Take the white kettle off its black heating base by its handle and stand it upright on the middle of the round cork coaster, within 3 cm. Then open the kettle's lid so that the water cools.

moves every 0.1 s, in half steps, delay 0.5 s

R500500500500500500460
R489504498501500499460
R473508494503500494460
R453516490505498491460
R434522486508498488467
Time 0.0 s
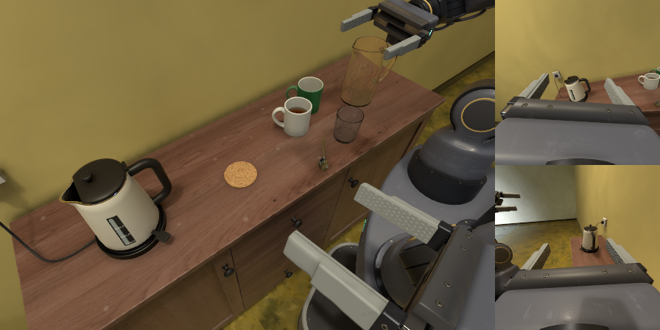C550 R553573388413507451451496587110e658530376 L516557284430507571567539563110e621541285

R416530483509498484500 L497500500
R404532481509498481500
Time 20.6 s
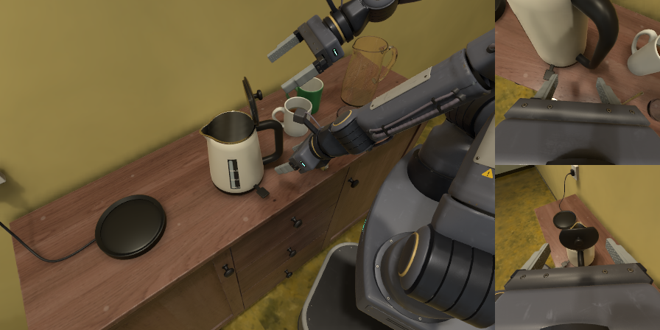C550 R512589389418555483480500598110e630525396 L518647373451579537560500580083e592540333

hold
hold
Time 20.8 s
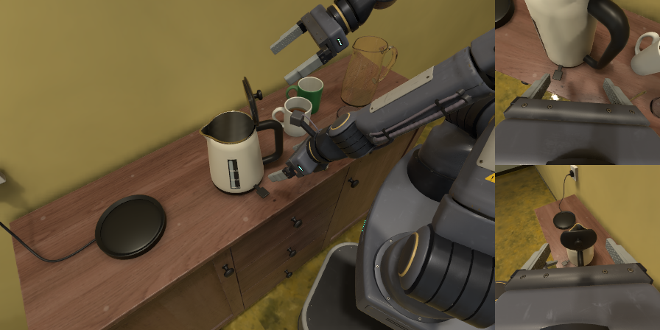C550 R513585389418556484481500598110e634526396 L516644369451579538560500580110e590537329

hold
hold
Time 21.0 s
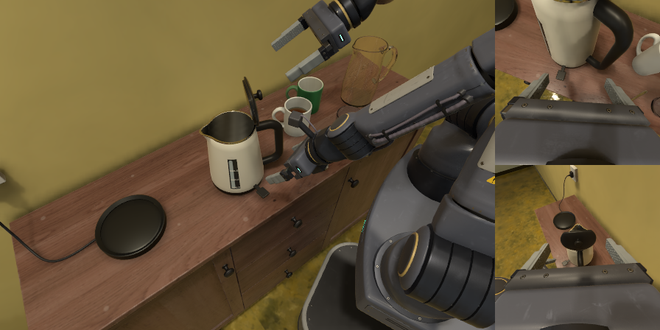C550 R513584389418556484481500598110e635526396 L515643368451579538560500580110e589535328

hold
R500498497
R498498496
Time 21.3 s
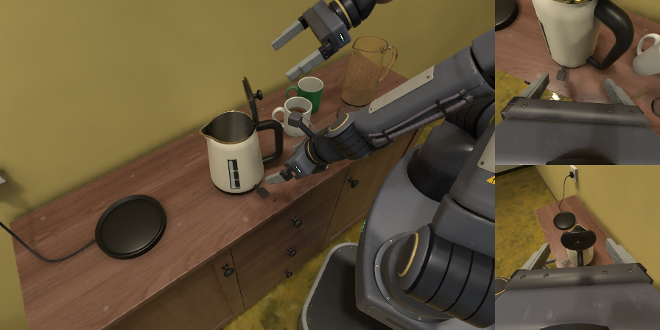C550 R513584389418556484481500598110e635526396 L515643368451579537560500580110e589535328

hold
hold
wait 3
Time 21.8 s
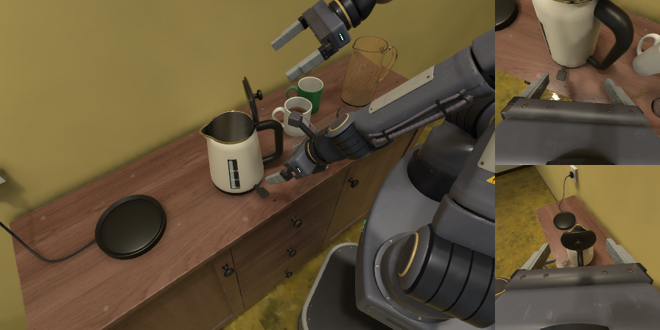C550 R513584389418556484481500598110e635526396 L515643368451579537560500580110e589535328

hold
hold
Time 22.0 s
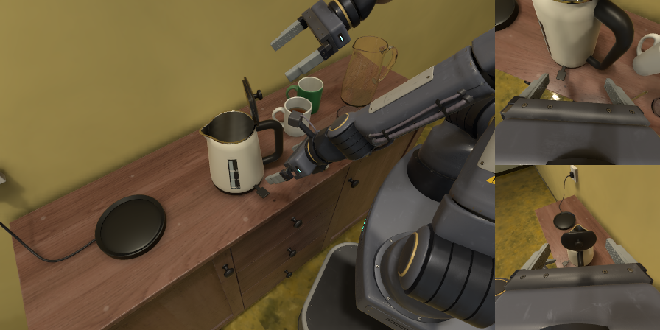C550 R513584389418556484481500598110e635526396 L515643368451579537560500580110e589535328

hold
hold
